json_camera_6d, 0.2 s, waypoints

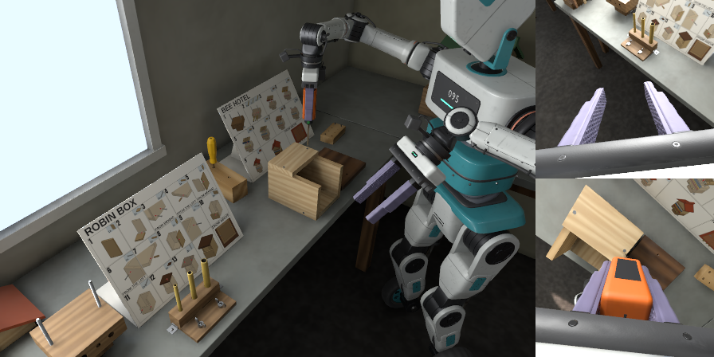R 136 -216 1415, 2 80 60, 14 -60 79, 42. L 219 63 951, -68 67 31, -23 -59 77, 59. Base. Camera 985, -1 -79 -61
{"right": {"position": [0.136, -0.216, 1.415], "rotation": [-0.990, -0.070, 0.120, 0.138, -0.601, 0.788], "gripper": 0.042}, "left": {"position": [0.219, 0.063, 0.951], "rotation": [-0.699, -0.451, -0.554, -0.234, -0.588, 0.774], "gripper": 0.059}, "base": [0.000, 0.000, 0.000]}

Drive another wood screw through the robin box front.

{"right": {"position": [0.137, -0.237, 1.398], "rotation": [-0.990, -0.073, 0.117, 0.137, -0.600, 0.788], "gripper": 0.032}, "left": {"position": [0.220, 0.063, 0.950], "rotation": [-0.698, -0.452, -0.555, -0.234, -0.588, 0.774], "gripper": 0.059}, "base": [0.000, 0.000, 0.000]}
